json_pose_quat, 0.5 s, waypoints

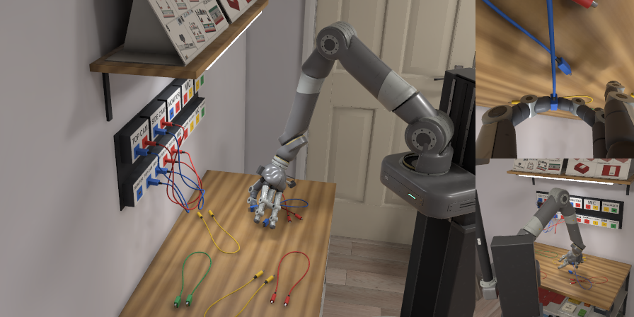R 461 -354 841, 54 7 -84, 0 100 9, 6, tips 0 -17 157, 30 103 174, 0 12 160, -30 93 177. Base. Camera 1164 1232 1852, -34 -84 -42, -93 37 1
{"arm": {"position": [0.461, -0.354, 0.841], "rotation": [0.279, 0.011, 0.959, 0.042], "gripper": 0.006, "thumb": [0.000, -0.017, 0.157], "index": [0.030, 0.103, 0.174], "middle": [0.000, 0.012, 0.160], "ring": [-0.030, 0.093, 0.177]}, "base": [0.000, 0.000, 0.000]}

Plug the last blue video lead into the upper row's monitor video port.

{"arm": {"position": [0.460, -0.353, 0.849], "rotation": [0.286, 0.022, 0.957, 0.051], "gripper": 0.000, "thumb": [0.000, -0.009, 0.152], "index": [0.030, 0.106, 0.172], "middle": [0.000, -0.002, 0.152], "ring": [-0.030, 0.094, 0.177]}}
